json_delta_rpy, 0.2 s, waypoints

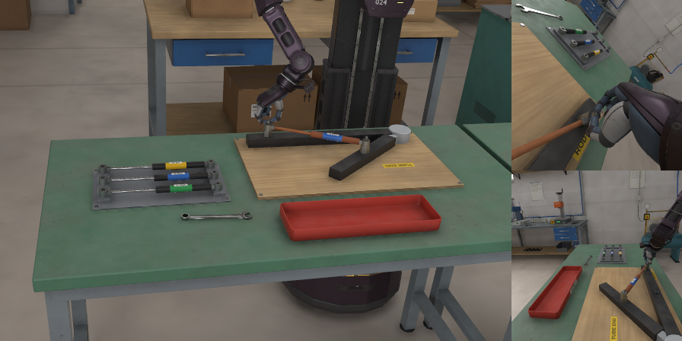R 430 -408 67, -1 0 -100, 27 -96 0, 2, tips 15 28 89, 16 49 91, 6 37 57, -8 34 52, -17 33 47. Base. Camera 2115 -643 843, -87 11 -48, 9 99 6

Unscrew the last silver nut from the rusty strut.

{"arm": {"position": {"x": 0.7, "y": -1.7, "z": 0.2}, "rotation": {"roll": 0.1, "pitch": -0.6, "yaw": 32.3}, "grip": 0.00, "thumb": {"thumb_x": 0.7, "thumb_y": 6.4, "thumb_z": -2.8}, "index": {"index_x": 0.9, "index_y": -7.2, "index_z": -3.4}, "middle": {"middle_x": 0.0, "middle_y": 0.0, "middle_z": -2.1}, "ring": {"ring_x": 0.0, "ring_y": 0.1, "ring_z": -0.9}, "little": {"little_x": -0.1, "little_y": 0.0, "little_z": -1.6}}, "base": {"forward": 0.1, "left": 0.0, "turn_left": 0.0}}
